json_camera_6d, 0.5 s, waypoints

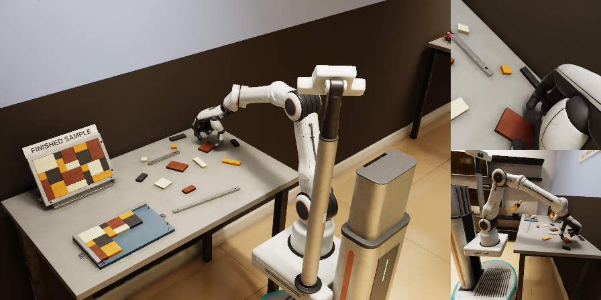R -79 -38 2183, -5 84 54, -82 -34 45, 38, tips 21 26 166, 21 107 167, 9 61 106, -14 57 94, -31 55 85. Base. Camera 1982, 2 -86 -52
{"arm": {"position": [-0.079, -0.038, 2.183], "rotation": [-0.564, 0.422, -0.710, -0.824, -0.342, 0.451], "gripper": 0.038, "thumb": [0.021, 0.026, 0.166], "index": [0.021, 0.107, 0.167], "middle": [0.009, 0.061, 0.106], "ring": [-0.014, 0.057, 0.094], "little": [-0.031, 0.055, 0.085]}, "base": [0.000, 0.000, 0.000]}

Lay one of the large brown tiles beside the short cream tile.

{"arm": {"position": [-0.081, -0.027, 2.185], "rotation": [-0.572, 0.421, -0.704, -0.819, -0.346, 0.458], "gripper": 0.038, "thumb": [0.021, 0.026, 0.165], "index": [0.021, 0.107, 0.167], "middle": [0.008, 0.062, 0.106], "ring": [-0.014, 0.057, 0.094], "little": [-0.030, 0.056, 0.084]}, "base": [0.000, 0.000, 0.000]}
